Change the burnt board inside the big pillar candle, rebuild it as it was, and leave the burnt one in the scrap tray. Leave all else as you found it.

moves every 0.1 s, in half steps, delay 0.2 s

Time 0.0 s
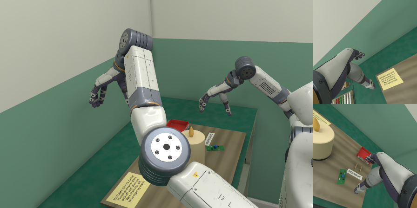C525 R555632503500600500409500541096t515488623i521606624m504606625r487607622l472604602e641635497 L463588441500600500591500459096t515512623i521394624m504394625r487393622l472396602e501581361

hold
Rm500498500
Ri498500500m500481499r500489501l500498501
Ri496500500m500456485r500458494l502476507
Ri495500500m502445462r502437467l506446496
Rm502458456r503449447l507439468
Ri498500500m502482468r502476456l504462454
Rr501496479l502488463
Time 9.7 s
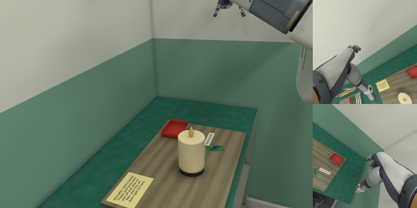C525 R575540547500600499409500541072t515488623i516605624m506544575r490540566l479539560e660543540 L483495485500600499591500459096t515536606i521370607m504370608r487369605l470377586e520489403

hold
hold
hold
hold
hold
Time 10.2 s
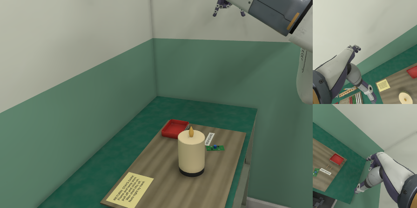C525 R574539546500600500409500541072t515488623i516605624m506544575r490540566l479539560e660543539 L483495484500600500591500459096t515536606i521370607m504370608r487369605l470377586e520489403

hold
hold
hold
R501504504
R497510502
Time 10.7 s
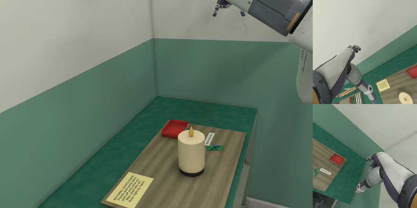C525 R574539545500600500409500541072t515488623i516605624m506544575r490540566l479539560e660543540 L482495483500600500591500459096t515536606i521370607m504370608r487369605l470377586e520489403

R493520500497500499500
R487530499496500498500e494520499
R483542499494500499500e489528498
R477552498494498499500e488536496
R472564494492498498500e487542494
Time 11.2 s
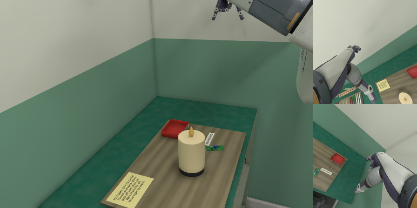C525 R572544545501600498409502541072t515488623i516605624m506544575r490540566l479539560e659546539 L482495483500600500591500459096t515536606i521370607m504370608r487369605l470377586e520489403

R465570487493496497500e478544495
R459578477492494498500e474550493
R450582468492492498500e468552492
R445586457492490498500e463554491
R441586446493486497500e456554491
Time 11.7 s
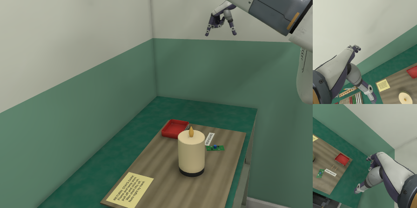C525 R563562541503600491407506537072t515488623i516605624m506544575r490540566l479539560e654557538 L483495483500600500591500459096t515536606i521370607m504370608r487369605l470377586e520489403

R436586435494482499500e449556488
R431582423496480501500e445554486
R429578410497478499500e440550485
R429572396498474501500e436546482
R432564389499472503500e433542482
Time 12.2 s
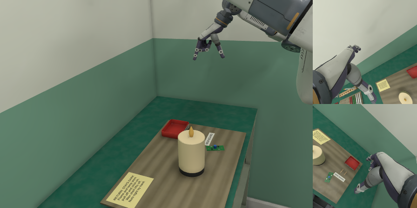C525 R548583524507599487403509522072t515488623i516605624m506544575r490540566l479539560e641570535 L483495483500600500591500459096t515536606i521370607m504370608r487369605l470377586e520489403

R438556383501470504500e433536482
R443548380503470505500e431530483
R449540378504468507500e430524481
R457532383504470507500e435518481
R466528386504470507500e437514481
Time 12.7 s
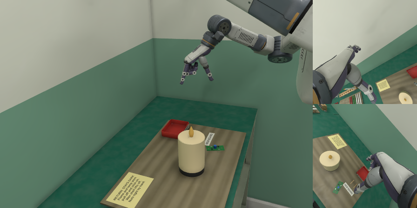C525 R532596496507599491400507497072t515488623i516605624m506544575r490540566l479539560e624578531 L482495483500600500591500459096t515536606i521370607m504370608r487369605l470377586e520489403

R473522393505472508500e443510482
R480520403507474507500e447508485
R486514416506476506500e452502486
R492512429504480507500e461502485
R493508442503482505500e469500489
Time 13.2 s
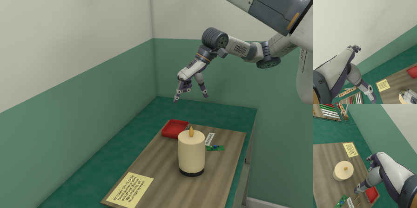C525 R526602471503600497403502474072t515488623i516605624m506544575r490540566l479539560e609581526 L482495483500600500591500459096t515536606i521370607m504370608r487369605l470377586e520489403

R497506459503488505500e478500493
R499504472502492503500e485498495
R501502487501496502500
R501500497
R500500500
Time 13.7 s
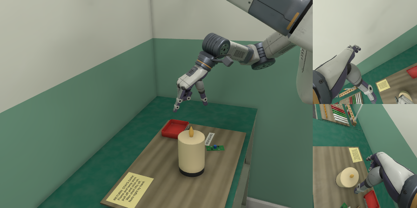C525 R525603461500600500406500465072t515488623i516605624m506544575r490540566l479539560e604581524 L483495483500600500591500459096t515536606i521370607m504370608r487369605l470377586e520489403

hold
hold
R500512500t500511501i500489501 L515504486508500497500t500493507i500511509m500511509r500511509l502505506e475504466
R500522500 L531512468516500492500t500490509i500503502m500502501r500506505l501502503e451512429
R500526500499500498500t500514501i500486501 L549532447524500489500t500483510i500509505m500505502r500505504l501502502e431534402
R499522498t500512500i500487500 L558548436526500488500t500498502i500504504m500505504r500504503l500502502e432546389
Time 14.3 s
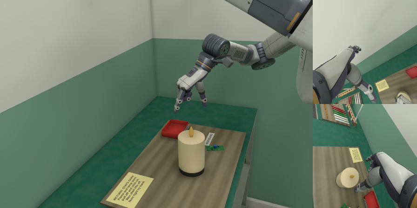C525 R525605462500600500406500465059t515496624i516596625m506544575r490540566l479539560e605581524 L486496481502600505591500459096t515531612i521376612m504376613r487376611l471381591e515490397

R499514498t500513500i500487500 L562568433527500487500t500502499i500502503m500504504e439552385
R500506500t500513500i500488500 L560580439528500484500i500502502m500503503e447562386
Rt500512500i500488500 L556592447528500484500t500501500i500502502m500502502
Rt500510500i500495500 L549598451529502486500t500496502i500503501m500501500
Rt500502500i500495500 L541602456529502486500t501479508i500513505m500507502e472612420
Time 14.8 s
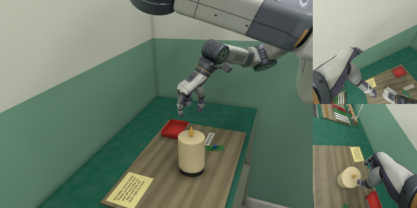C525 R525608461500600500407500465031t515515624i516577625m506544575r490540566l479539560e606582524 L500512467512595528592501460096t515528614i521380615m504379616r487380613l471383593e501504370

Rt500502500 L536606460531500485500t500499500i500501500m500501500e482618421
Rt500501500i500497500 L532610465528500484500t500495502i500502502m500501501e492610422
Rt501518496i501483496m500500498r500500498l500501498 L530610469529500486500t500510496i500493498m500497500
Rt500506499i500495499m500500499r500500499l500500499 L525612472529502486500
Rt500499500i499503500r500500501 L524614475529500486500i500497498
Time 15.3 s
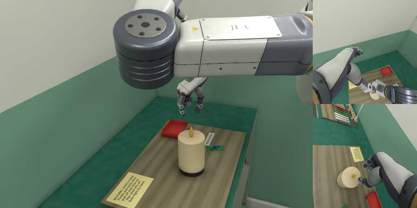C525 R525608461500600500407500465019t515523624i516569625m506544574r490540566l479539559e606582524 L509538459522584550591500459096t515520618i521384618m504382617r487380613l471383593e497530351

Ri499509502m500500501r500500501l500500501 L521616477529500486500t500502499
L519616478529500486500
L516618480529500486500e557592422
L515618483529500486500
L512618485528500489500
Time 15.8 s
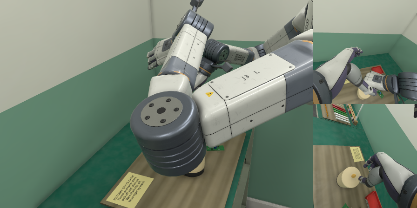C525 R525608461500600500407500465021t515522624i515572625m506544574r490540566l478539560e606582524 L514566454531565569591500459096t515525616i521381616m504381617r487380613l471383593e507556331

L512620485530500487500
L508618487530500487500
L510620489529500486500
L509620492529500486500
L507620493529500486500
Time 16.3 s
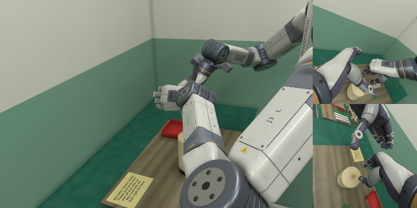C525 R525608461500600500407500465021t515522624i515572625m506544574r490540566l478539560e606582524 L517594451537543582591500459096t515525616i521381616m504381617r487380613l471383593e526577319

L506620494530498487500
L504620495530498487500
L504622495529498486500
L502620496527500487500e561558549
L502612496526500488500e548550559
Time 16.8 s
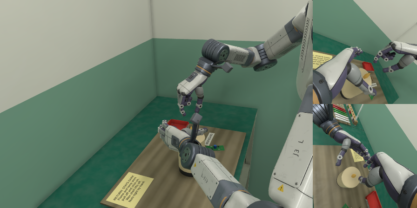C525 R525608461500600500407500465021t515522624i515572625m506544574r490540566l478539560e606582524 L518622450540517590591500459096t515525616i521381616m504381617r487380613l471383593e546595322

L503604498522500490500
L500578500
L500554500505498497500
L497526499
L500512500500500500500
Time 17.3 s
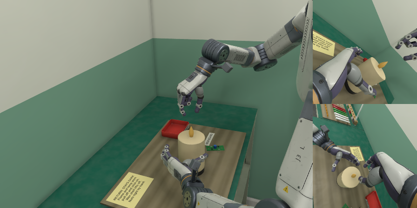C525 R525608461500600500407500465021t515522624i515572625m506544574r490540566l478539560e606582524 L519644450541500591591500459096t515525616i521381616m504381617r487380613l471383593e554604335

L500502500
L500500500
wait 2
R500512500 L507500517t500496502i500504503m500505503r500505503l501505504
R501524502 L516500535t500495503
R502538503 L525500553i500505503m500505503r500504503l500505504
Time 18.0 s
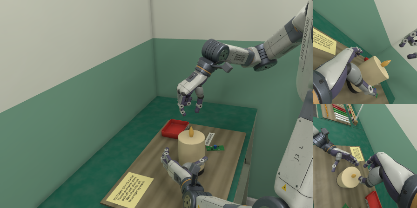C525 R525608461500600500407500465021t515522624i515572625m506544574r490540566l478539560e606582524 L519645450541500591591500459096t515525616i521381616m504381617r487380614l471383593e554604336

R502542503 L527500559i500506503m500505503r500504503l500504503
R501538502 L523500550i500505503m500504503r500504503l500505504
R501526502 L515500533t500498501m500504503r500505503l500505504
Lt500498501i500503502m500505502r500505503l500505503
Lt500496502i500504502m500505502r500505502l500506504
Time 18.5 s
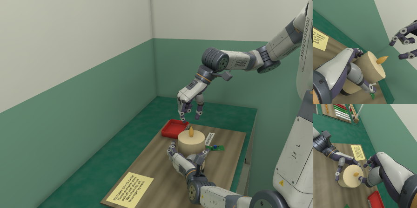C525 R525617462500600500407500464021t515522624i515572625m506544574r490540566l478539560e610584523 L524646461541500591591500459096t515520619i521389621m504389623r488388619l472391599e556607344

R499500498 Lt500495503i500505503m500505502r500505502
L500500500m500504501r500505501l500502501
Lt500495502i500504501m500505500r500506500l500502501
Lt500500499i500499500m500505500l500504502
Lm500505500r500504500l499500500
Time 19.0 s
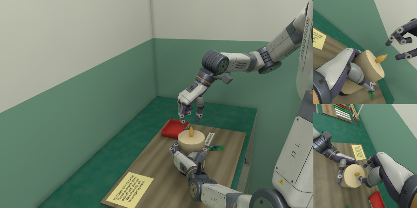C525 R525618461500600500407500464021t515522624i515572625m506544574r490540566l478539560e610585523 L525645462541500591591500459096t515517621i521394624m504396625r488396622l472399604e556607345

Lm500505500r500505500l500499500
Lm500505500r500505500
Lt500501500m500505500r500505500
Lt500495502i500504502m500502501r500502500l500499499
Lt500481504i500511503m500505500r500502501l500496498
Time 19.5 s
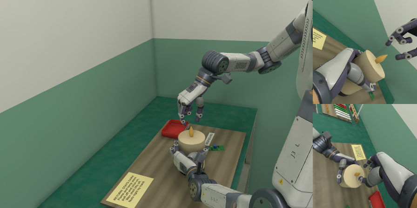C525 R525618462500600500407500465021t515522624i515572625m506544574r490540566l478539560e610585523 L525645462541500591591500459096t515516620i521393624m504403625r488402621l472399604e556607345

Lt501468504i500518504m500508500r500503501
Lt500468504i500518504m500511500r500506501
Lt500470503i499519504l500501500
Ll500502501
Li499518504l500501500
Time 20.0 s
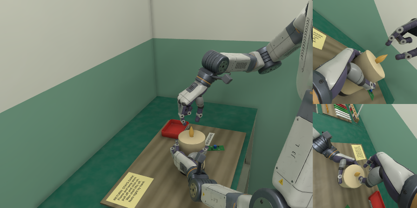C525 R525618462500600500407500465021t515522624i515572625m506544574r490540566l478539560e610585523 L525645462541500591591500459096t515512622i521395624m504403626r488402622l472396602e556607345

R501510502t500504500i500496500 Ll500498499
R501530502
R501546502t500504500i500495500
R502550499t500504500i500495500
R500542500i500495500 Lt498471502
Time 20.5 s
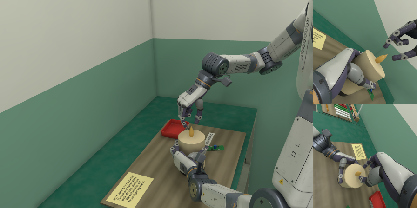C525 R525623462500600500407500464016t515525624i516568625m506544574r490540566l478539560e612586522 L525645462541500591591500459096t516512623i521394624m504402626r487402622l472395602e556607345

R500530500t500503500i500495500
R500518500t500503500i500495500
Rt500503500i500495500
Rt499503500i500495500 Lt497472502m500513499
Rt499500500i500498499
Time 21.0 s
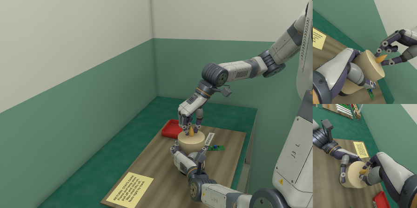C525 R525629462500600500407500464008t515530624i516561626m506544574r490540566l478539560e613588520 L525645462541500591591500459096t516511623i521393624m504402626r487401622l472395602e557607345

Rt501515495i502484494m500500499r500500498l500500499
Rt504530488i506471486m500500497r500500497l501500497 Lt496473502i500521505m501513500r501508501
Rt505539480i508463478
Rt505538481m500500497r500500497l501501497
R500498500t505538481i508463478m500500497r500500497l501500498 L500502500
R500494500m500500497l500500498 L500504500
R500492500m500500497r500500497l500500498 L500506500
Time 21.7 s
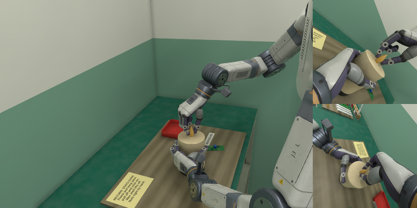C525 R525629462500600500406500465004t515532624i516558625m506544571r490540562l479540556e613588520 L525646462541500591591500459096t516511623i521393624m504402625r488401622l472395602e556607345

R500488500 L500508500
R500488500m500500497r500501497l500501498
R500490500 Lt495474502
R498490501
R498488501m500500497r500501498l500501498
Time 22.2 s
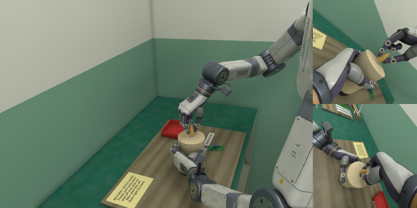C525 R525627462500600500407500465004t515532624i516558625m506544567r490540559l479540553e613587521 L525646462541500591591500459096t516511623i522393624m505402625r488401622l472395602e556607345

R499488503
R501488502
Rm500501499r499501499
hold
R498500501
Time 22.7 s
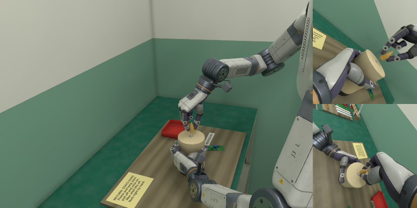C525 R525624462500600500407500465004t515532624i516558625m506544563r490541556l478541551e612586521 L525646462541500591591500459096t516511623i522393624m505402625r488401622l472395602e556607345

Lt494475502i498522505
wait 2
R498492501t505535483i507465480r500501500
R495484503t504528488i505472486
R478484524t503524491i504476489
R458494549t503520493i503479491
R438504574t503518494i502481493
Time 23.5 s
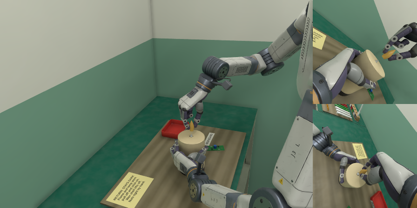C525 R525622462500600500407500464005t515532624i517559625m506545563r490543556l478542551e611585522 L525646462541500591591500459096t516511623i522393624m505402625r488401622l472395602e556607345

R429512585t503516495i502483494
R425522590t503515495i503485494 Lt493476502i499523505
R427530586t502514496i502485495
R431544584i502486495
R436556578t502513496i502487495
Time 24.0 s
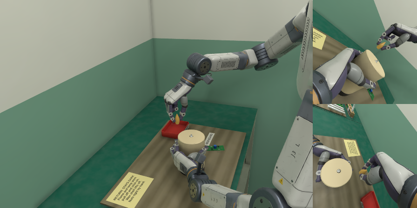C525 R509625480501600499407501464006t516531624i516559625m506545563r490543556l478542551e605581524 L525646462541500591591500459096t516511623i522393624m505402626r488401622l472395602e556607345

R442572569t501513496
R450584559
R460600545
R470606534i501488496
R481606522t501512497
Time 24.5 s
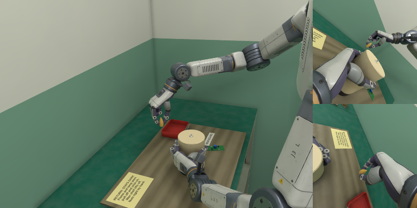C525 R495641498501600499407500464006t516531624i516559625m506545563r490543556l478542551e596582519 L525646462541500591591500459096t516511623i522393624m505402626r488401622l472395602e556607345

R490596514
R496574505 Lt492477502
R498548504
R498522501
hold
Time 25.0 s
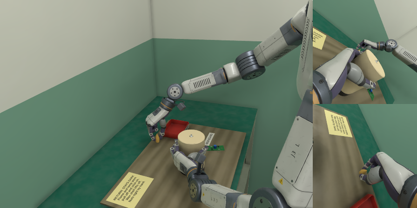C525 R491663502501600499407500464006t516531624i516559625m506545563r490543556l478542551e589586509 L525646462541500591591500459096t516511623i522393624m505402626r488401622l472395602e556607345

R500502500
hold
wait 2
R498508501
R498514501501500497500
R500516500 Lt493477502i498524505r501508501
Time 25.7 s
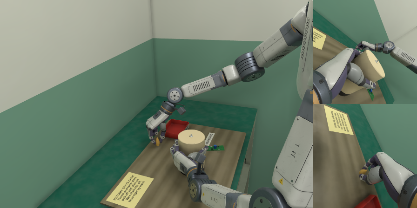C525 R491665502500600500407500464006t516531624i516559625m506545563r490543556l478542551e589587509 L525646462541500591591500459096t516511623i522394624m505402626r488401622l472395602e556607345

R498512501
hold
hold
hold
R500502500
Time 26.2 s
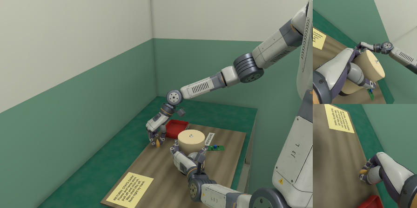C525 R491667502501600500407501464006t516531624i516559625m506545563r490543556l478542551e587587507 L525646462541500591591500459096t516511623i522394624m505402626r489401622l472395602e556607345

hold
Rt500506498i501494498
R500504500t501500500i500499500
Rt500498500i500502500
Rt500496500i499504500 Lt494477502i498525505m500513500r500508501
Rt500490500i500512500m500500502r500499502l500499501
R498502501m500498506r500497503l501497503
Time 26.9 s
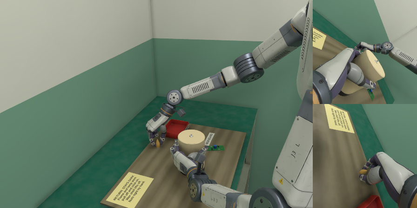C525 R492667502501600500407501464009t516529624i516561626m506545563r490543556l478542551e587587507 L525646462541500591591500459096t516511623i522394624m505402626r489401622l472395602e556607345

Rt500496500i500507500m500499504r500498506l501498505
Rm500499508r500499504
Rr500500503l500500502
R498498501m500500502r500500502l500500502 L500504500
R498488501m500500502r500500502 L500486500
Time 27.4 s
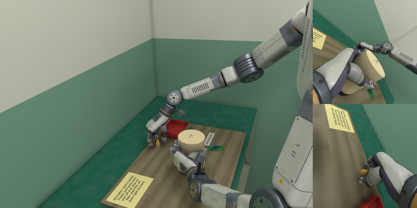C525 R492668502502600500407501464021t516522624i515571626m506544570r490540562l479539556e587587507 L525646462541500591591500459096t516511623i521394624m505402626r488401622l472395602e556607345

R500474500m500500502r500500502 L500462500
R500456500r500500502l501500502 L500426500
R502440499r500500502e517482537 L500400500t498477502
R506416498500504500500r500500502 L502386499
R515400497500510500500l500500501 L502386499
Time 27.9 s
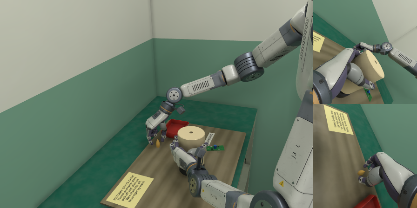C525 R491662502502600500407501464021t516522624i515571626m506543574r490540564l479539558e590585512 L525637463541500591591500459096t513511623i521394624m504402626r488401622l472395602e555606339

R526392495500516500500 L500386500
R541396493498518501500 L496390501
R559406488497518499500 L467408505502496499500
R574418485499518498500 L434430512502492499500
R588432481500518500500 L406464516500488500500t499477502i499526505
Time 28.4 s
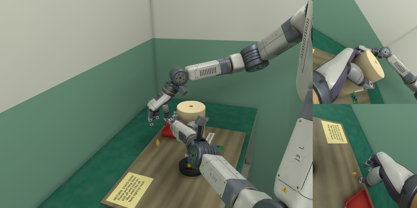C525 R497637501501600500403501475021t516522624i515571626m506543574r490540566l479539559e602580524 L524609462541500591591500459096t514511623i521394624m504402626r488401622l472395602e550601331

R595450481500520500500 L395492519501486502500
R606464479498520501500 L394520517500484500500
R608474479498518501500 L402536519500484500500
R606484479499516498500 L412556515500482500500
R595492481499514498500 L421572514500482500500
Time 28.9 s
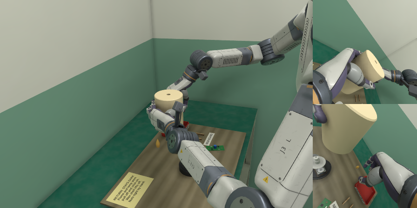C525 R520623497500600500400500491021t516522624i515571626m506543574r490540566l479539559e623577531 L500605467531500595595500469096t515511623i521394624m504402626r488401622l472395602e541599340

R571498484 L436588511500482500500
R548502490e538478511 L447596511500484500500e524522573
R524500494 L459606507500484500500
R509500499 L470608505499484498500t499477503
L483602504499484498500
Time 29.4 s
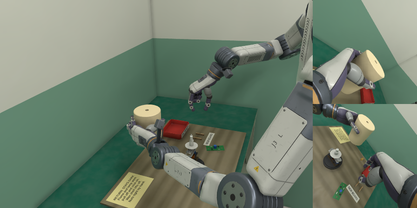C525 R538622493500600500400500499021t516522624i515571626m506543574r490540566l479539559e636573534 L483625470517499598598500483096t515511623i521394624m504402626r488401622l472395602e544604357

L491590501500486500500
L497570499
L498546501
L498520501
hold
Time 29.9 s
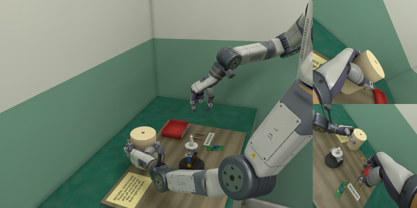C525 R539622493500600499400500498021t516522624i515571626m506543574r490540566l479539559e636572534 L479646470508499600600500492096t515512622i521395624m504403626r488402622l472395602e546603373

hold
hold
L502500499497500499500
hold
hold
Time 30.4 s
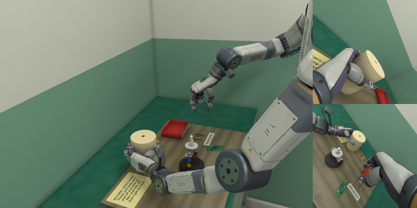C525 R539622493500600499400500498021t516522624i515571626m506543574r490540566l479539559e636572534 L479648470508499600600500492096t515513622i521395624m504403626r488402622l472395602e546603374

Lt500475503m500511500r500507501
hold
L498502501502500499500
L497510499504500499500
L497512499
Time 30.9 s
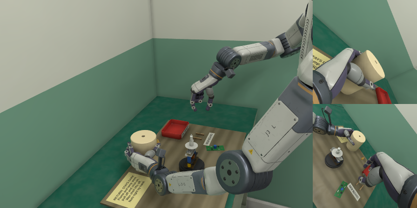C525 R539622493500600499400500498021t516522624i515571626m506543574r490540566l479539559e636572534 L479648470508500600600500492096t515513622i521395624m504403626r487402622l472395602e546603374

L500512500
L501506502
hold
L499500498
hold
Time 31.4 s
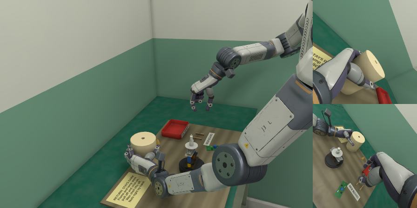C525 R539622493500600499400500498021t516522624i515571626m506543574r490540566l479539559e636572534 L479650471508498600600500492096t516513622i521395624m504403626r487402622l472395602e544601378

hold
L501502497t499481503i500519504m501508500r501505501
Lt499494501i500506502m500503500r500502500
Lt500501500i500499500m500499500r500499500l500499499
L501500497t500503499i500497499m500497500r500497500l500497498
Lt500505498i500495497m500495500r500496500l500494496
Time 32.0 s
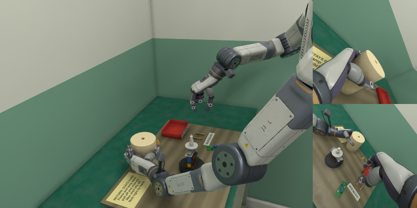C525 R539622493500600499400500498021t516522624i515571626m506543574r490540566l479539559e636572534 L479650470508498600600500492096t516514622i521394624m504402626r487401622l472395602e544601378

L499500498t500509495i500483489m500481493r500483494l499486488
Lt500515489i500479484m500480490r500480490l499488489
Lt497510492i500484487m500484491l499494495
Lt499503497i500499498r500492495
R496500491497496499500t500499500i500501500 L500500493i500505504l500499499
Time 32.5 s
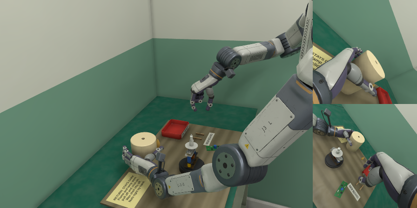C525 R539622493500600499400500498021t516522624i515571626m506543574r490540566l479539559e636572534 L479650470508498600600500492096t515530613i521374610m504381617r487381614l472383592e544602378

R489500476494488499500 L498500479t501498502
R478500455489480498500 L497502459
R467500435483474497500 L496502443
R461500423481472496500 L498502435495504503500
R460500416481470496500 L502498437486514512500
